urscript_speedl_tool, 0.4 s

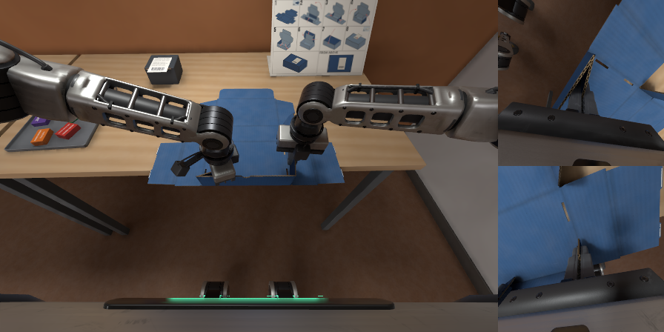R 122 432 323, -1 99 11, 100 2 -8, 2. L -78 440 281, -9 98 17, -34 -19 92, 2. Base. Head 0 55. Camera 480, 0 82 57, 100 0 0

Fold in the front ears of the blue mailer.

speedl(in_tool([0.000, 0.006, 0.000, 0.01, -0.01, 0.12]), a=5) # right
rq_move(255) # right
speedl(in_tool([0.015, 0.058, 0.001, 0.11, 0.00, -1.08]), a=5) # left
rq_move(255) # left
set_base([0.000, 0.000, 0.000])
set_head([0.00, 0.00])
